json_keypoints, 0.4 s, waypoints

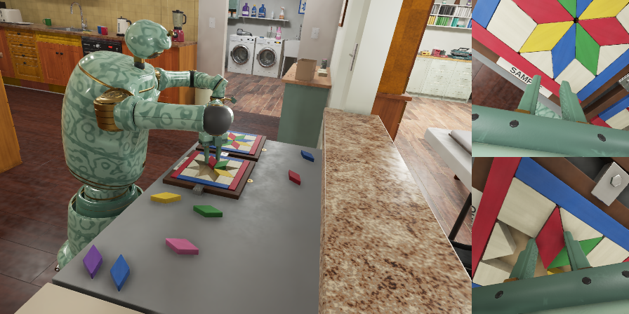R 446 -12 37, 0 0 -100, 89 45 0, 40. L 457 237 85, -1 -1 -100, 19 -98 1, 29. Base. Camera 435 -1143 592, 9 90 -43, 99 -6 8
{"right": {"points": [445.9, -12.0, 157.1, 419.5, -25.9, 37.2, 472.6, 1.0, 37.1]}, "left": {"points": [457.9, 238.7, 205.3, 461.8, 213.3, 85.5, 452.7, 261.6, 85.1]}, "base": [0.0, 0.0, 0.000]}

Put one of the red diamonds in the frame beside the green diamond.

{"right": {"points": [446.4, -11.6, 156.6, 413.2, -29.0, 36.7, 479.7, 4.7, 36.6]}, "base": [0.0, 0.1, 0.000]}
